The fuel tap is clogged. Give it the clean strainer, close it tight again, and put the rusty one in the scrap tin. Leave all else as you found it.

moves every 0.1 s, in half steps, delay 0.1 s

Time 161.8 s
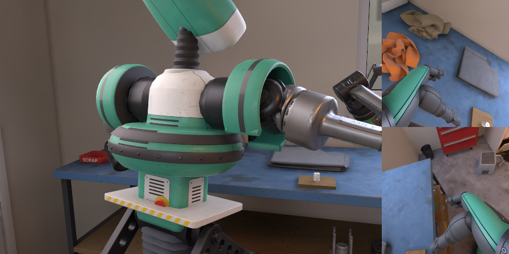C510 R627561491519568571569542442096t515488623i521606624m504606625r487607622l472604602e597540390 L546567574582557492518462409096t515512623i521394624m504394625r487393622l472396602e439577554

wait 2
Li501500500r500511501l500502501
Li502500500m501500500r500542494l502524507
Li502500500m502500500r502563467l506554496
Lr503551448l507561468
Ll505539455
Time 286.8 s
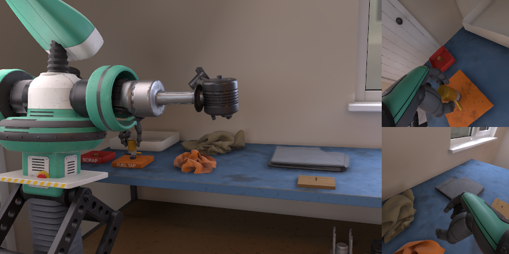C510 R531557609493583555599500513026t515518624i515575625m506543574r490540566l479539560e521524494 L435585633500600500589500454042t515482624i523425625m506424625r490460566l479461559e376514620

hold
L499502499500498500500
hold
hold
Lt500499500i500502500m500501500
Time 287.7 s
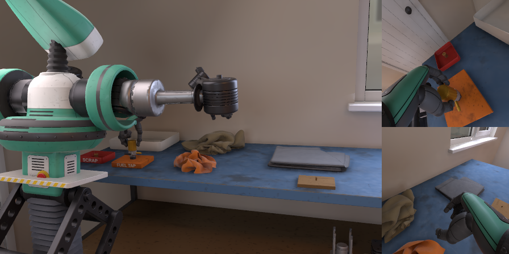C510 R531557609493583555599500513026t515518624i515575625m506543574r490540566l479539560e521523494 L435585633500600501595500469035t515479624i523429625m506429625r490460566l479461559e378514619

Li501505500m501500500
Lt500501500i500501500m500501500
Lt501491498i500504498m500505498r500500499
Lt502479494i498509497m499511496r500500497l500500498
Lt502478494i499511497l501500497
Lm500511497r500500497
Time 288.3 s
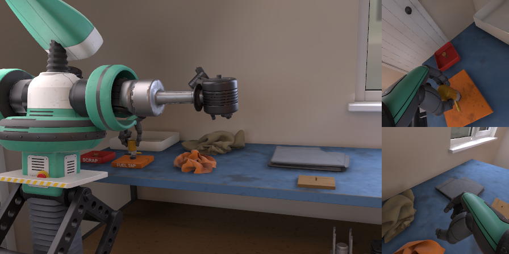C510 R531557609493583555599500513026t515518624i515575625m506543574r490540566l479539560e521523494 L435585633500600501595500469029t515476624i524433625m506430625r490460565l479461559e378514619

L499498499500514500500r500500497l501499497
L499498499500532500500r500500497
L499498499501562499500r500500497l500500498
L500498500501590499500t500480494r500500497l500500498e458462510
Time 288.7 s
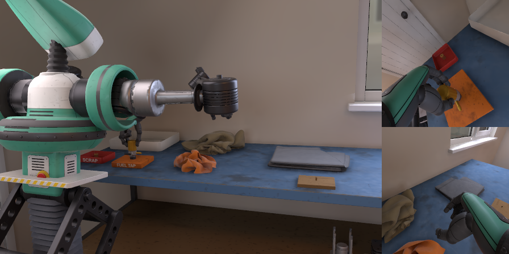C510 R531557609493583555599500513026t515518624i515575625m506543574r490540566l479539560e521523494 L435585633500600500593500463028t516475624i524434625m506431625r490460562l479461555e377513620

L499498499501606499500t500478494i498510497m499511496l500500498
L499496499504608498500t500475492i498511497m499512495r500499498l500499498e434460512
L497496500503608497500t501472490i498513496m499514494r500499498
L496496502503608497500t500470490i498514496l500499499e414472509
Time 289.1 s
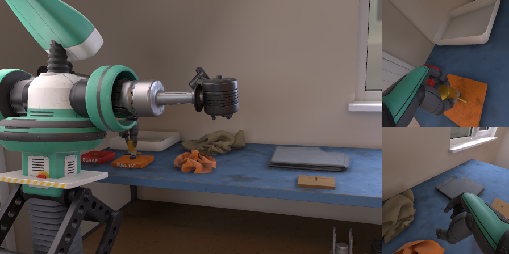C510 R531557609493583555599500513026t515518624i515575625m506543574r490540566l479539560e521524494 L435585633500600500543500410028t517475624i524434625m506432625r490460558l479460553e367505622

L496494502503608497500r500499499l500499499
L494494503504608498500i498513496e402488504
L494494506504608498500
L494492506503606497500t498471489r499499499l500499500e411500495
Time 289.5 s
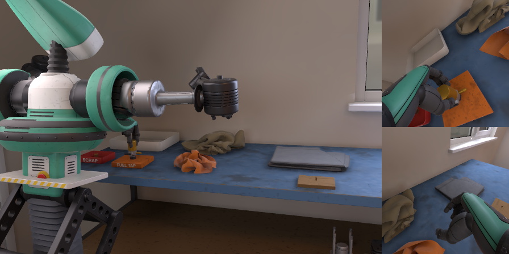C510 R531557609493583555599500513026t515518624i515575625m506543574r490540566l479539560e521523494 L435585633500600500466500406027t518475624i524434625m505432625r490459557l478459551e349502623

L496492507504594496500e433496492
L497492509501578496500e461480488
L497490511501568496500e480478489
L499490513503564497500t496472490i498515495r500499500e484496496
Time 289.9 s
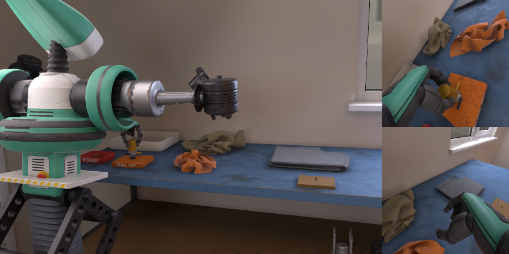C510 R531557609493583555599500513026t515518624i515575625m506543574r490540566l479539560e521523494 L434586632499600500417499444027t519474624i524433625m505432625r490458556l478458551e336500622

L499490516504560496500e473538508
L500490517504558496500e464578515
L499490518503560497500e471598516
L498490520501570499500e485610513
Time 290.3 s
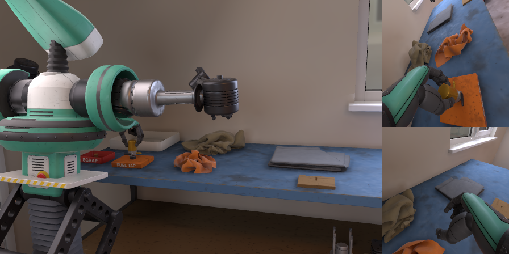C510 R531557608493583556599500513026t515518624i515575625m506543574r490540566l479539560e521523494 L434586632499600500400499493027t519474624i525433625m505432625r490457556l478458551e332507623

L498492520501580499500t494473490e512602511
L498494520501590499500t500472490e543572510
L502494518501600499500e571542509
L502494516500596497500e584522508
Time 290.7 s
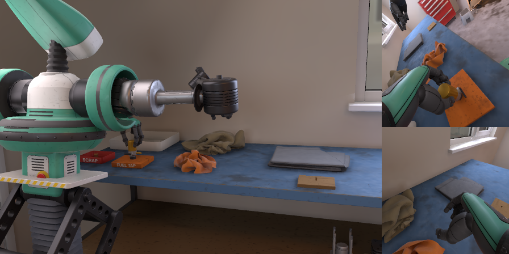C510 R531557608493583556599500513026t515518624i515575625m506543574r490540566l479539560e521523494 L434586632499600501409499541027t519473624i526431626m505431625r490457556l478458551e334526626

L502496513500586497500t496475490e582512503
L502496510501576499500e581504499
L502496510500568500500t495477491i496520494m501517494e576500495
L502496510501562501500e571496492
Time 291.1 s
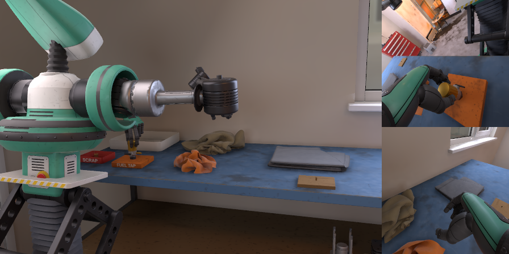C510 R531557608493583555599500513026t515518624i515575625m506543574r490540566l479539560e521523494 L434585633501600501460500592026t522470623i526429626m505429625r490457556l478458551e350530627

L502498507501556501500e563490491
L502498507501548501500
L502498507501540501500
L502498507501526501500
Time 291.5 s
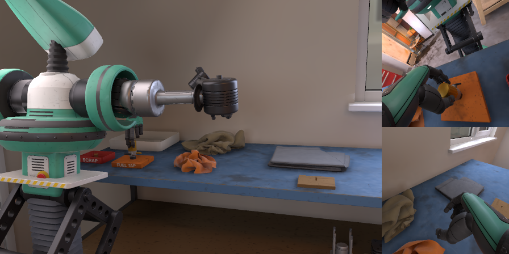C510 R531557608493583556599500513026t515518624i515575625m506543574r490540566l479539560e521523494 L434585633501600500501500600027t520470623i526430626m506428626r490457556l478458551e363529625

hold
hold
L502498507500500500500
L502498507500508500500
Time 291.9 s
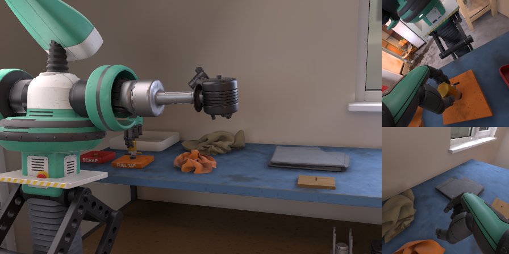C510 R531557608493583556599500513026t515518624i515575625m506543574r490540566l479539560e521523494 L434585633500600500513500599027t520471623i525430626m506428626r490457556l478458551e366529624

L502498507501516501500
L500498506501518501500
L500498506503518500500i496518495m499519493
hold
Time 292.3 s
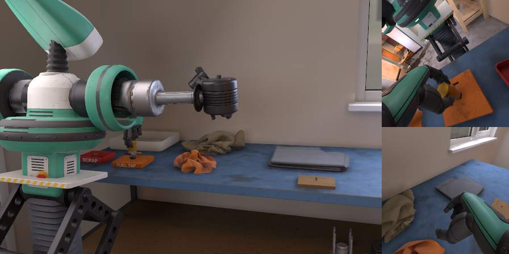C510 R531557608493583556599500513026t515518624i515575625m506543574r490540566l479539560e521523494 L434585633500600500523500597027t519471623i525430626m506428626r490457556l478458551e369529624

L502498507500504500500
hold
hold
L503498506501504501500
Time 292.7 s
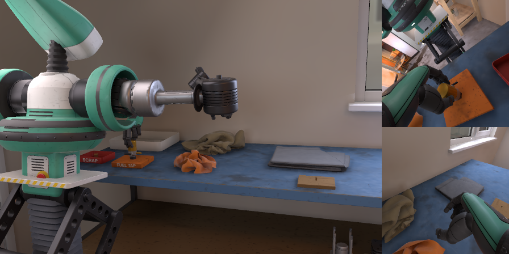C510 R531557608493583556599500513026t515518624i515575625m506543574r490540566l479539560e521523494 L434585633501600500529500596027t519471623i524430626m505428626r490457556l478458551e370529623

L502498504501512501500e513490495
L502500504501514501500
L502500504501514501500
hold
